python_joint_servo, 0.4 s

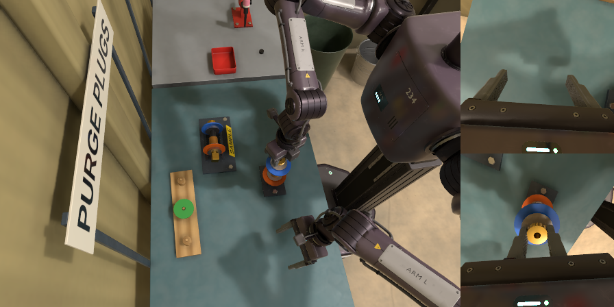R joints 107 12 -109 110 -70 10 73, 382 4 975, 0 0 -100, -92 -40 0, 29. L joints 89 75 -114 133 -52 -43 -38, 414 261 914, 50 5 -87, 10 -100 0, 95. Torso joints 767. Base. Camera 615 379 1819, -9 -44 -89, -99 16 1
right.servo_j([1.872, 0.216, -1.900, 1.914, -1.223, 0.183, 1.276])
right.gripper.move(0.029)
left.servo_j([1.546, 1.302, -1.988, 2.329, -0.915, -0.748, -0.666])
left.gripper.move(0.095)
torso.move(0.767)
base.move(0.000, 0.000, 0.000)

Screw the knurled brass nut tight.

right.servo_j([1.856, 0.212, -1.894, 1.900, -1.234, 0.181, 2.174])
right.gripper.move(0.000)
left.servo_j([1.548, 1.301, -1.986, 2.329, -0.920, -0.746, -0.662])
torso.move(0.766)
